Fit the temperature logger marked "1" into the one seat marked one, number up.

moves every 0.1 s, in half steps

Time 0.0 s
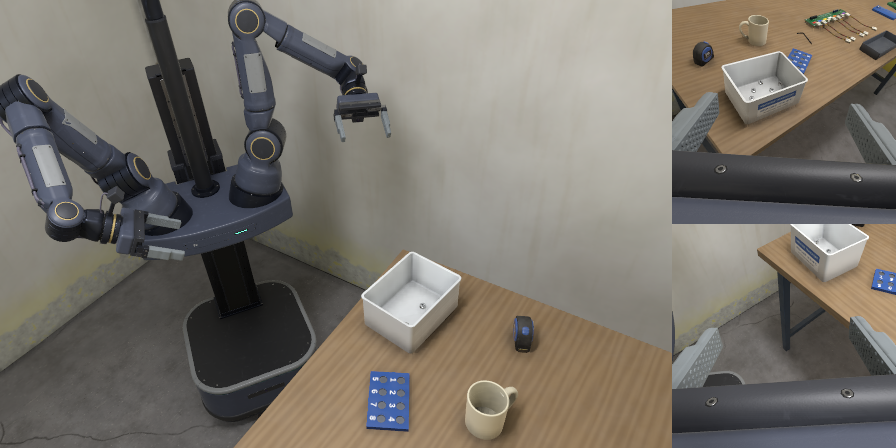C539 R401683468583550525532495405110e318614511 L506672548516538409403492479110e433605594

R500498502 L500500502500500500497
L502506490502504498500
L505516470505510497491
L511532445509516497500
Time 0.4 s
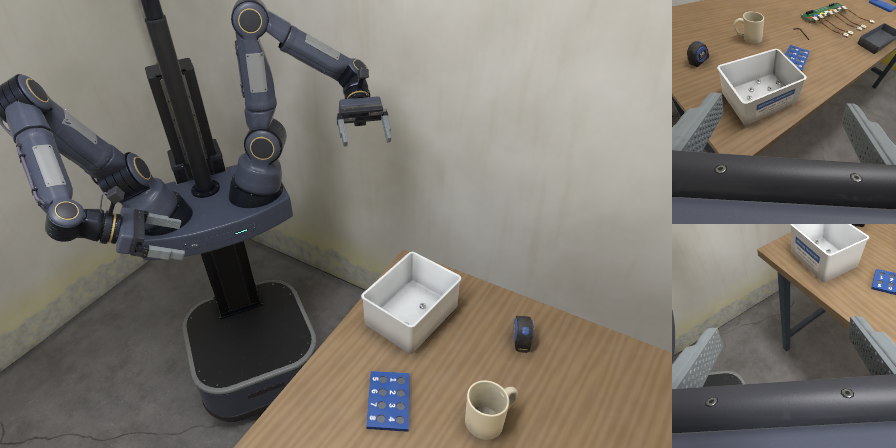C539 R401682468583550525532495405110e318614511 L507675543512540409401493484101e435605594

L517544424511524496492
L518550414513528494500
L519552410513528494495
L519550412513526492500
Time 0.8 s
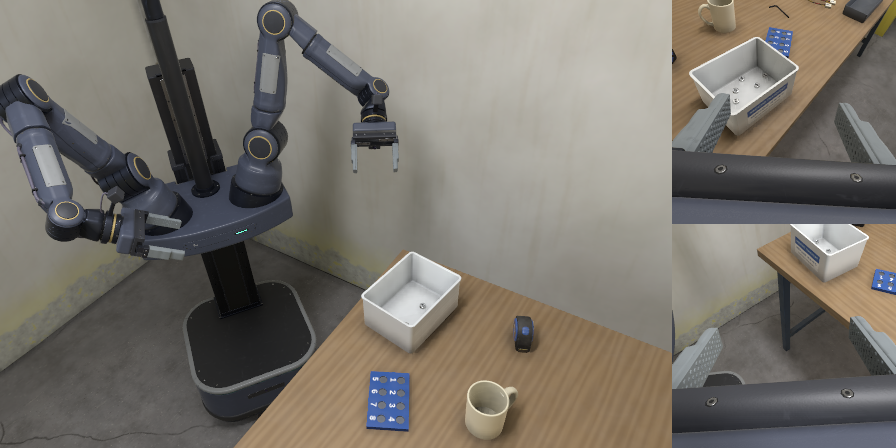C539 R401682468583550525532495405110e318614511 L511686524495548413400498504090e453608594

L519550412513528492494
L519552412513528492500
L521552412513528494494
L519550412513528494500
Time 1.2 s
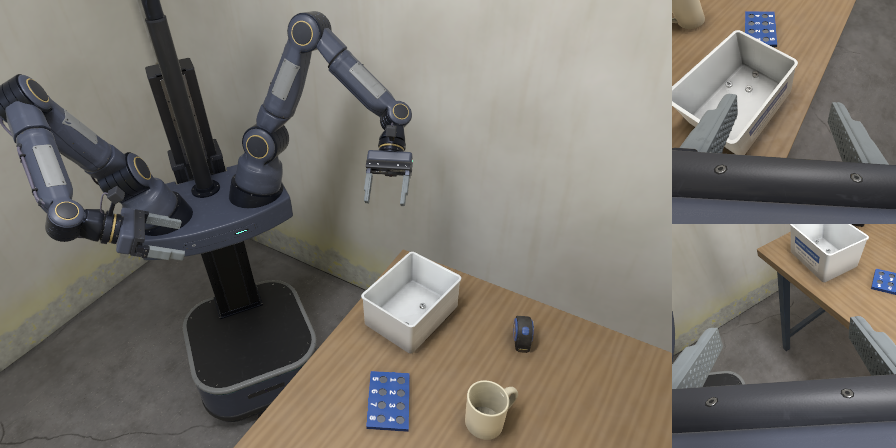C539 R401682467583550525532495405110e318614511 L515697505480557421403501525079e473615588

L519552412513528492494
L521552412513526492500
L521552412515526492495
R498500502 L520550414513528492500
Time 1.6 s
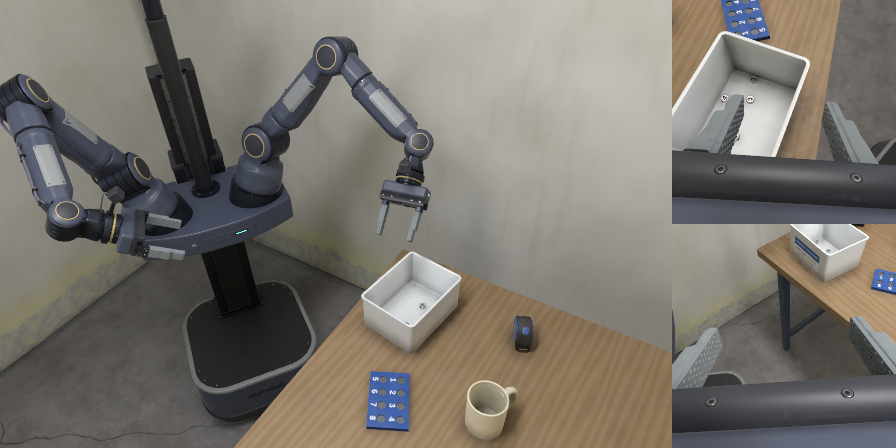C539 R401682468583550525532495405110e318614512 L520709486468567433411502545068e489626574

L520550414513528492495
L518552414513528492500
L514554415513526492500
L505550434511522494500
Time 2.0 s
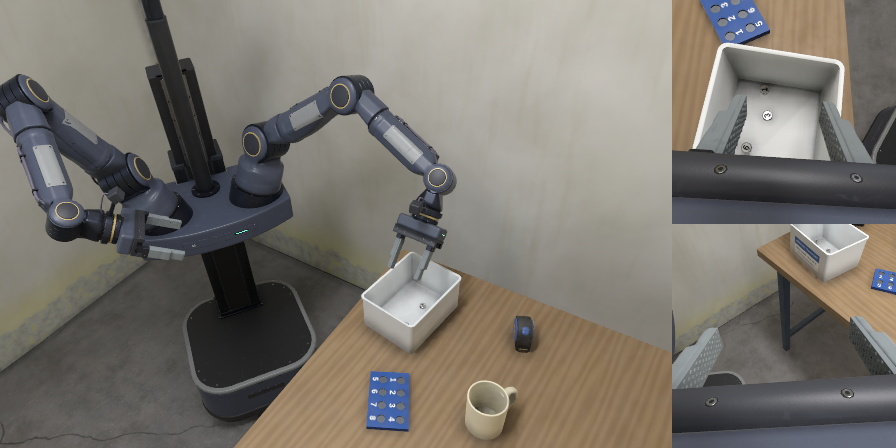C539 R401683467583550525532495405110e318614512 L523720467459575448422501563063e498643553

L491542454509516495500
L489526478505510497500
L493510493
hold
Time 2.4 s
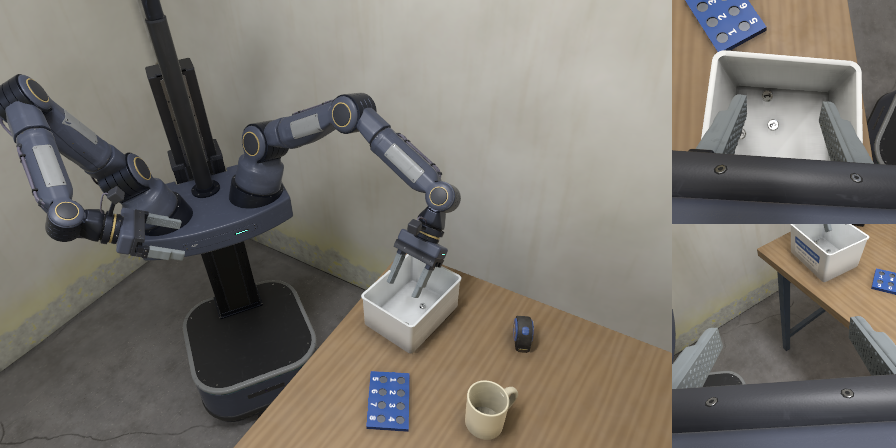C539 R401683468583550525532495405110e318614512 L522726462457577453426500568063e498651544

hold
hold
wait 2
L497496504
hold
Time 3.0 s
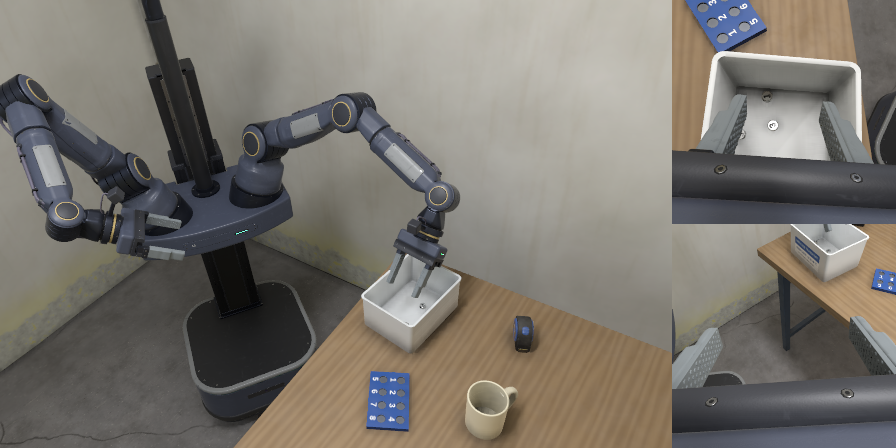C539 R401683468583550525532495405110e318614512 L522725463457577453426500568063e498651544

hold
L498500502
L497514495
L492534488
L487556482
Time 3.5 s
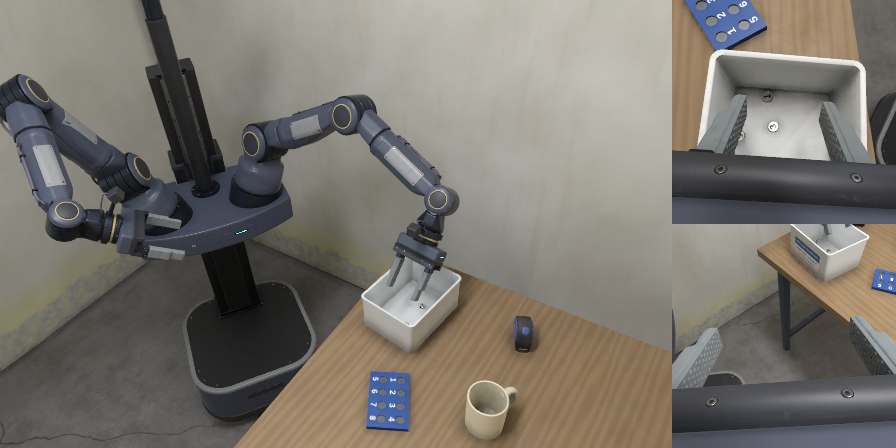C539 R401683468583550525532495405110e318614512 L521729461457577453426500568063e499653543

L483572479
L481578479
L483572483
L486558488500498500500
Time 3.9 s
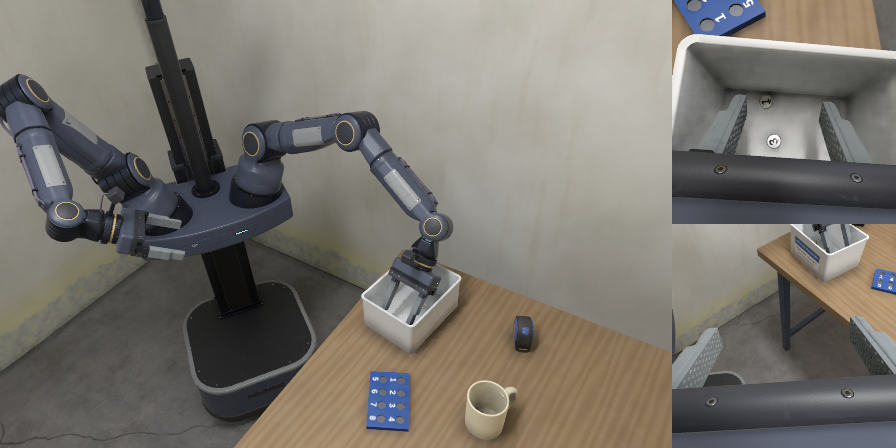C539 R401683467583550525532495405110e318614512 L518745457456577453426500568063e500662538

L489540490
L493520495
hold
hold
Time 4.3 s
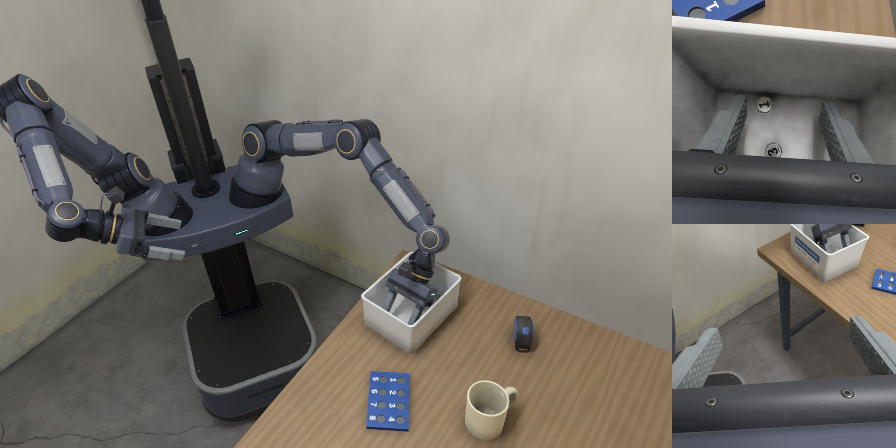C539 R401683468583550525532495405110e318614512 L517750455457577453426500567063e500666537

L494508497
L491520492
L489520492
L493512495
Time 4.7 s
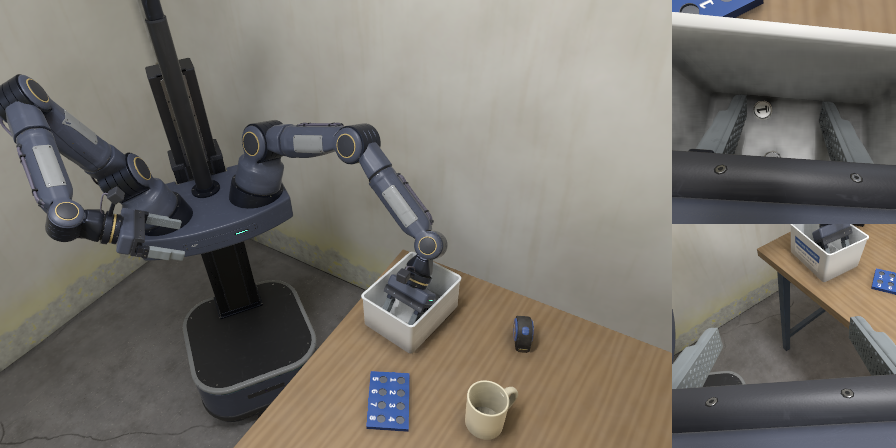C539 R401683467583550525532495405110e318614512 L515754454457577453426500567063e500668535

L496506499498500500500
hold
L500498502
L498496500500500500460
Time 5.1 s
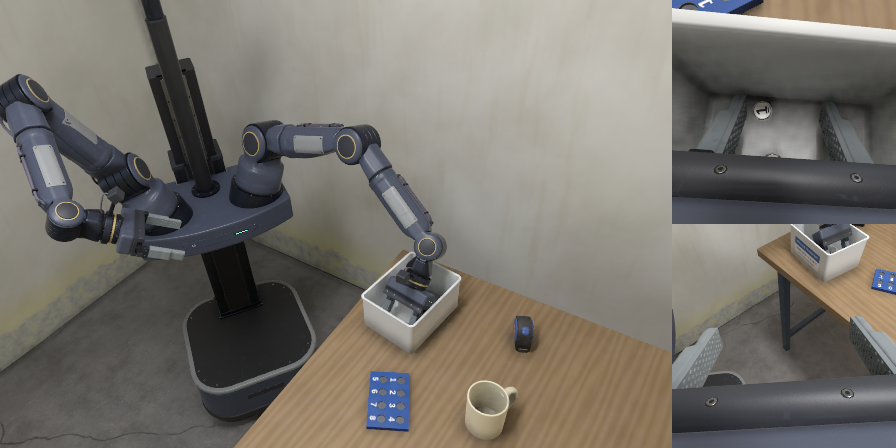C539 R401683468583550525532495405110e318614512 L515755454457576452426500567063e500669535

L498498502500500500460
L498498502500500500460
L500498502500500500460
L500498502500500500460
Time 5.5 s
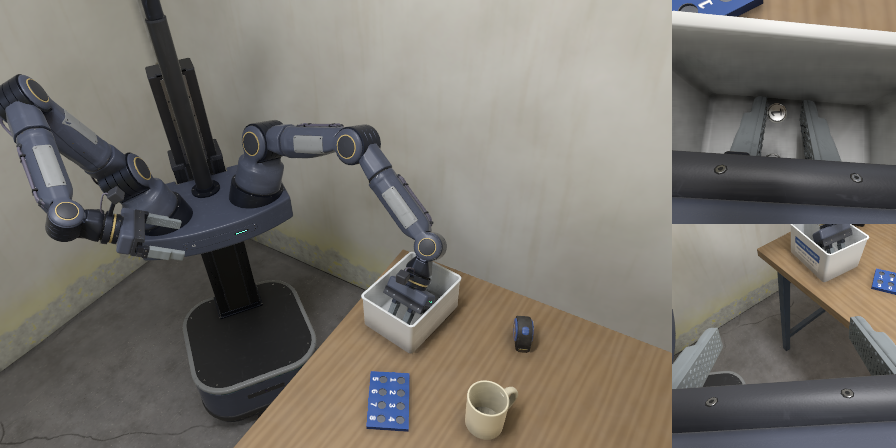C539 R401683468583550525532495405110e318614512 L515755454457576452426500567023e500669535

L498498502500500500472
hold
hold
hold
L500498502
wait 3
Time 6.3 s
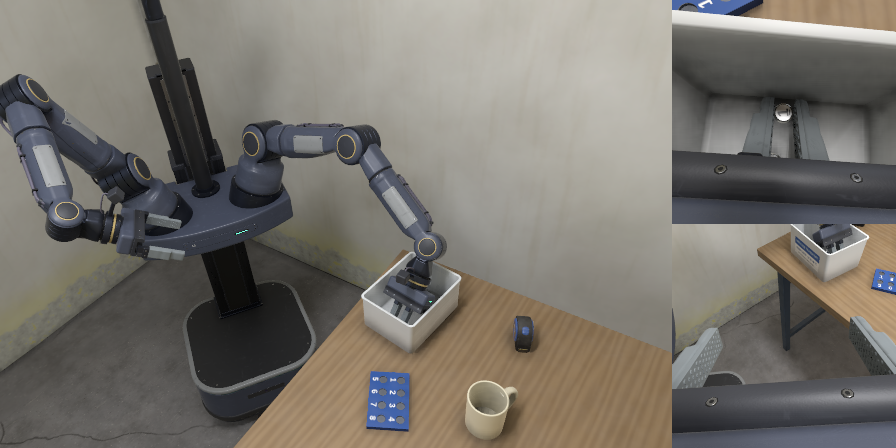C539 R401683468583550525532495405110e318614512 L515755454457576452426500567016e500669535

L503480507
L506460511
L510440514496492501500
L506430511493482505500
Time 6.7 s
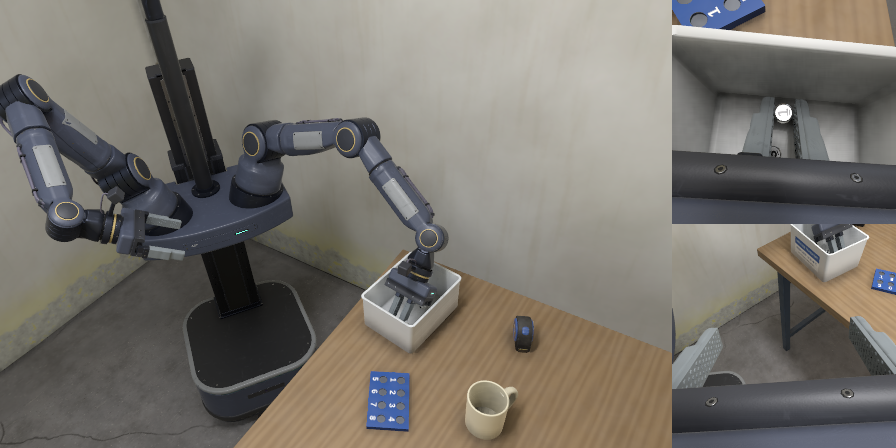C539 R401683467583550525532495405110e318614512 L516748455457576450424500565016e500663538

L507424509489474506500e502438551
L503424507487470508500e499440553
L503426505487468508500e496442550
L500434498489466506500
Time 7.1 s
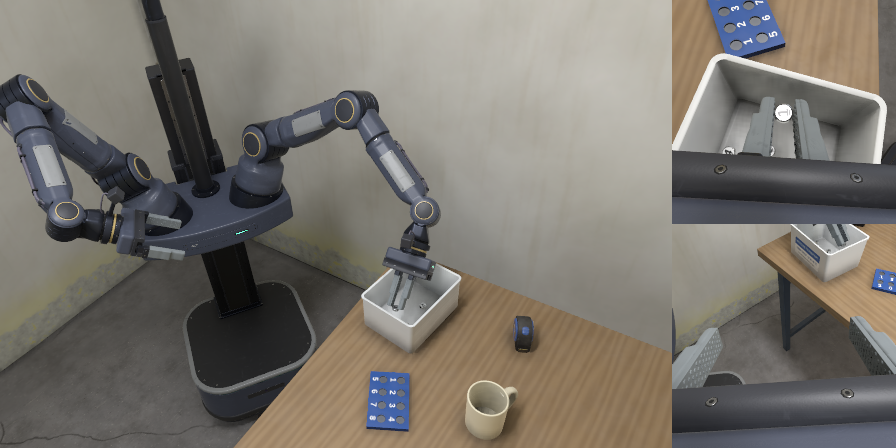C539 R401683468583550525532495405110e318614512 L518732456466569436412501548016e500650549

L500450488489466504500
L499462480489464504500
L499474471489464502500
L497482467490464500500
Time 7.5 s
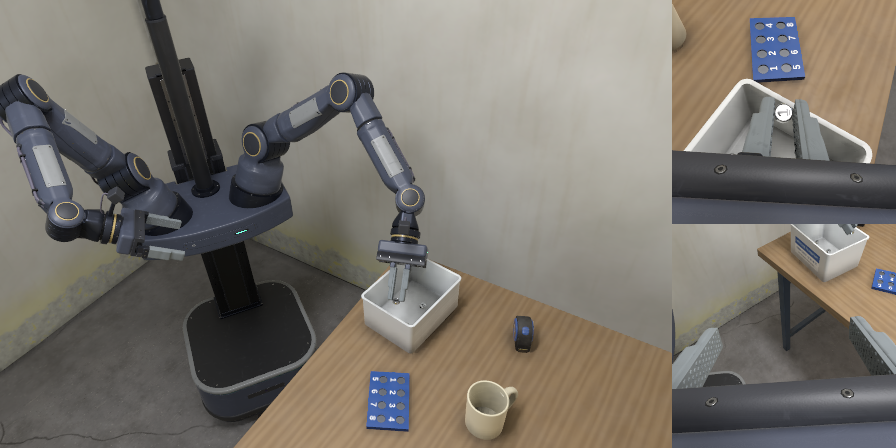C539 R401683468583550525532495405110e318614511 L518724452483562424403501523016e497642554

L496492465492464499500
L496496463494464499500
L496498461494464499500
L495500459494464497500
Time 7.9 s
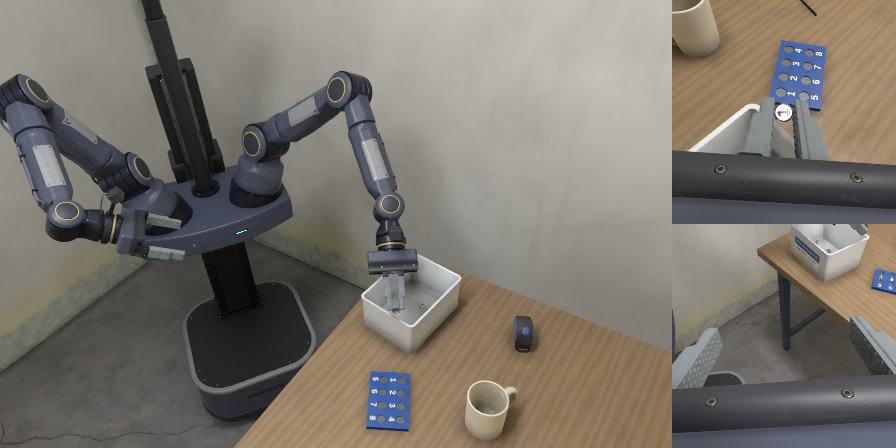C539 R401683468583550525532495405110e318614511 L517723444504558419400502496016e497642552

L494502461494464497500
L494500461494462499500
L498500463492464499500
L498500461492462497500
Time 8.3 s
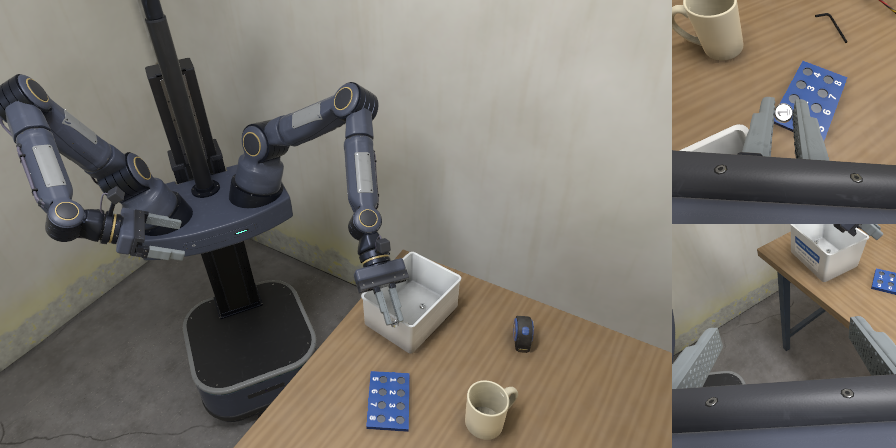C539 R401683468583550525532495405110e318614512 L516723435526555421405502470016e500651549

L498500463494462497500
L496500463494464499500
L498506465496464501500
L498516465499464504500
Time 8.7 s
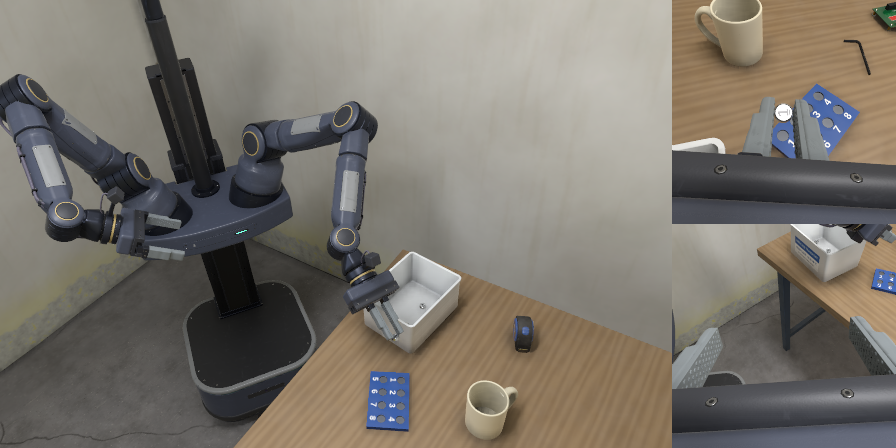C539 R401683468583550525532495405110e318614512 L516724427547552429416501445016e498658538

L501532470507466507500
L504546476512470512500
L506558487517478519500
L509566495523486522500
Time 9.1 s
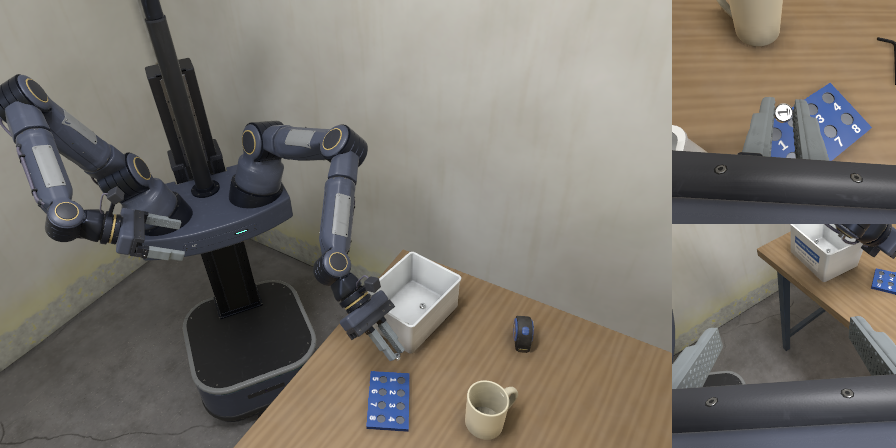C539 R401683467583550525532495405110e318614512 L517734421556562445430499428016e491667526

L510570500522492524500
L506564501519494521500
L506552503
L502534502504498503500
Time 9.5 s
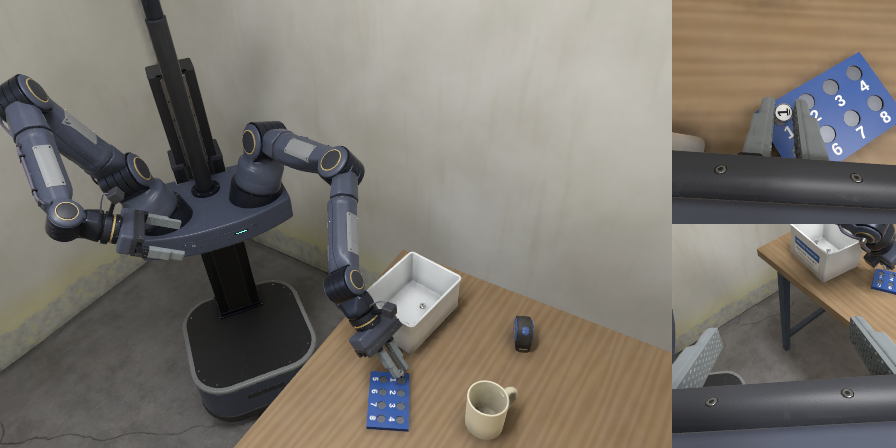C539 R401683467583550525532495405110e318614512 L519748421548576457434500425016e489677520

L501516504500500500500
hold
hold
hold
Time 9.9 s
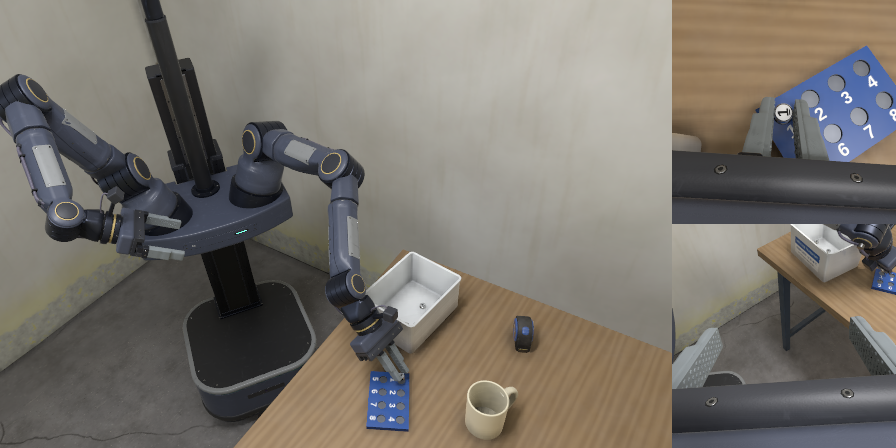C539 R401683468583550525532495405110e318614512 L519750421548576457434500425016e489679520

L500506502
L500514502
L500514502
hold
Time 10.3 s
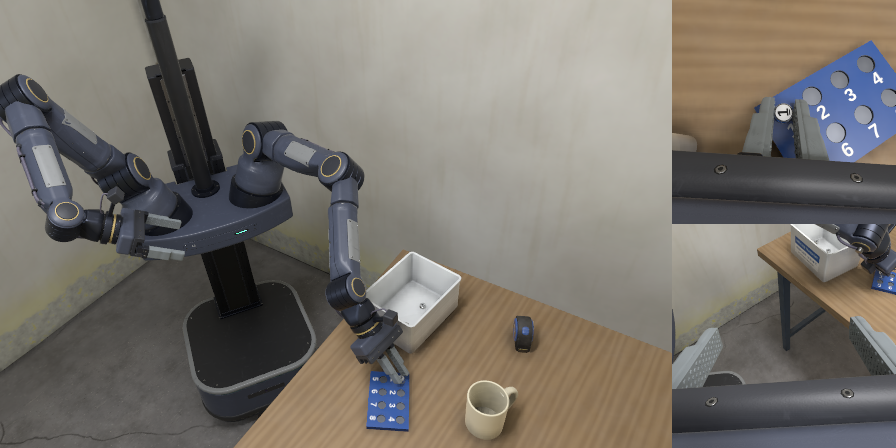C539 R401683467583550525532495405110e318614512 L519753421548577457434500425016e489680520

L500502502
L500502502
L500502502
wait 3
L500500502500500500510
hold
hold
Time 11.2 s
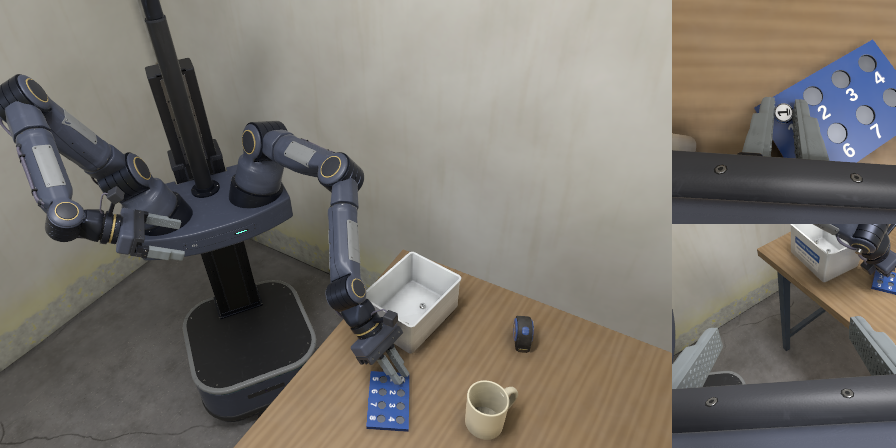C539 R401683468583550525532495405110e318614512 L519753421548576457434500425016e489681520

hold
hold
hold
L499496504
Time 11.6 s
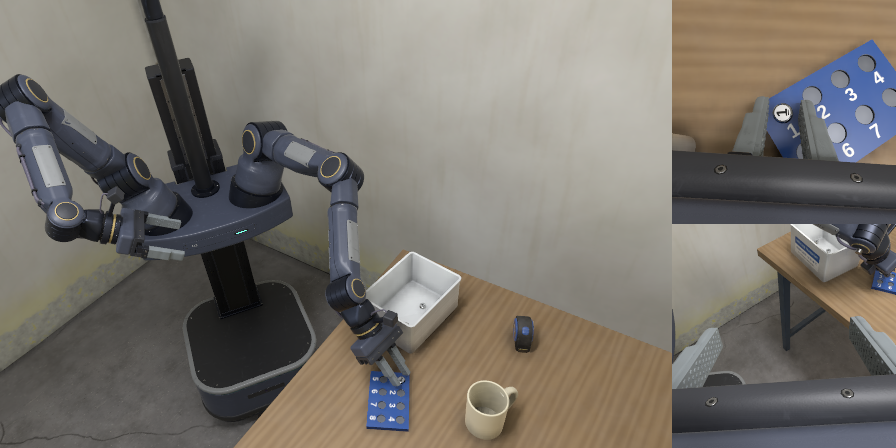C539 R401683467583550525532495405110e318614512 L519753421548576457434500425026e489681520

L497480506
L490458509500500500515
L482438511
L475428514500500500522
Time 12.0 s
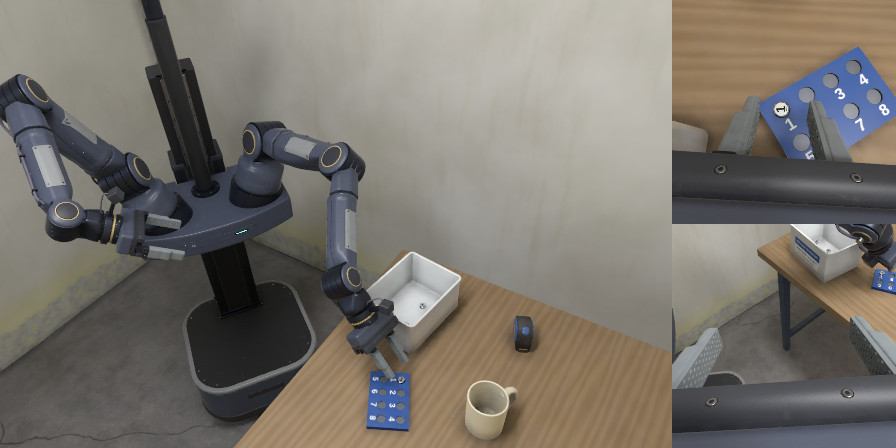C539 R401683468583550525532495405110e318614512 L516744423548576457434500425048e490675522

L471428515
L469430515500500500520
L474440512
L478450511
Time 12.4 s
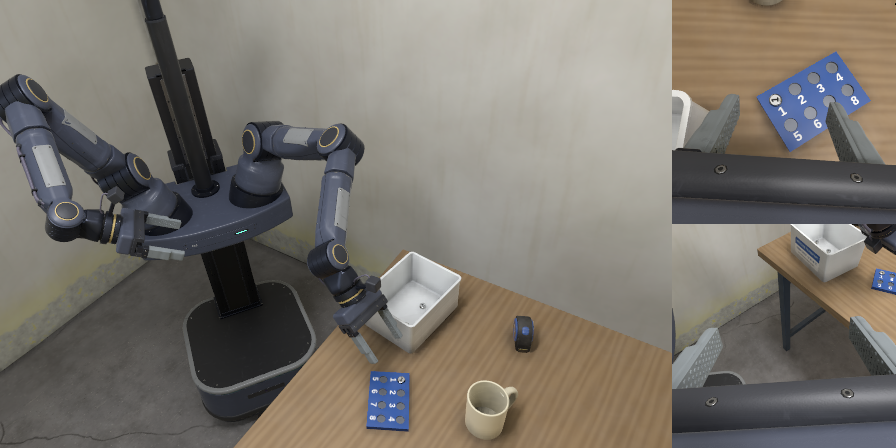C539 R401683468583549525532495405110e318614512 L511730425549576457434500425075e490664525

L489474506
L497490504
hold
hold
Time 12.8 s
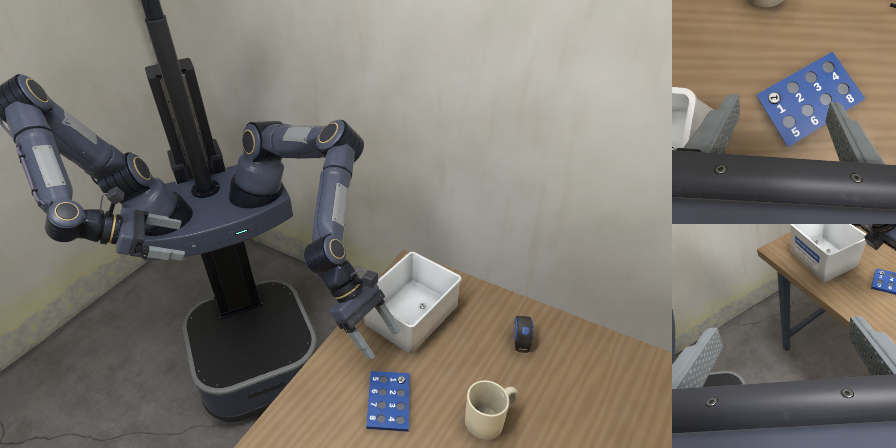C539 R401683467583550525532495405110e318614512 L510729426548576457434500425075e490662526

hold
hold
hold
hold
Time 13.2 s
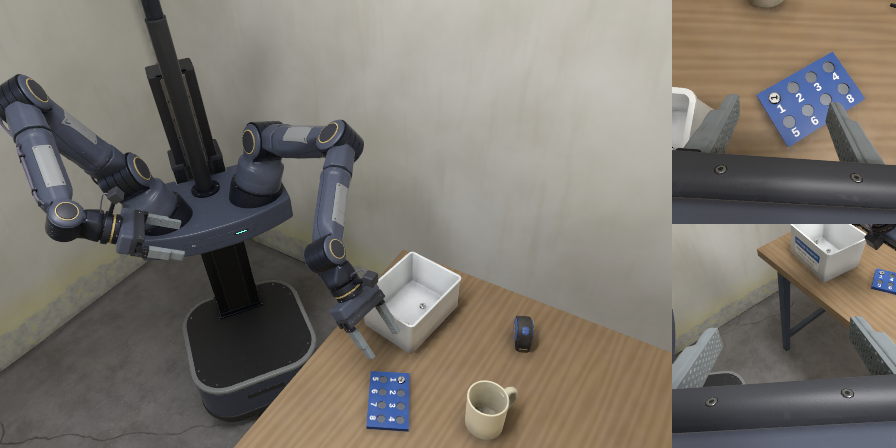C539 R401683467583550525532495405110e318614512 L510729426548576457434500425075e490662526

hold
hold
hold
hold
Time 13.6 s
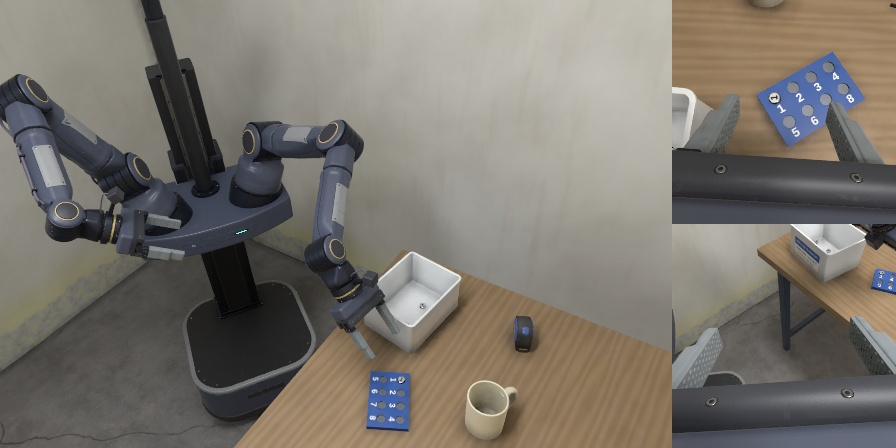C539 R401683467583550525532495405110e318614512 L510729426548576457434500425075e490662526

done
